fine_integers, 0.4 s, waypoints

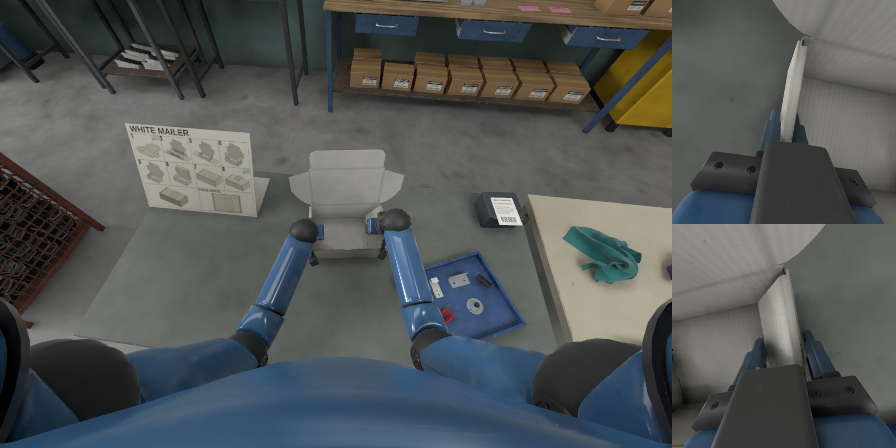R 578 -140 38, 44 8 -89, 3 -100 -7, 54. L 570 87 26, 50 1 -87, 3 -100 0, 13. Base. Head 0 58. Camera 97 1 841, 53 0 -85, 0 -100 0
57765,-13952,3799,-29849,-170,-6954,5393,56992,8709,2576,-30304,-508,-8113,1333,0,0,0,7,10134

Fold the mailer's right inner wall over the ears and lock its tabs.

58130,-15235,2709,-30226,-490,-8343,1219,57000,8702,1934,-30227,-507,-8384,369,1,1,-3,12,10133
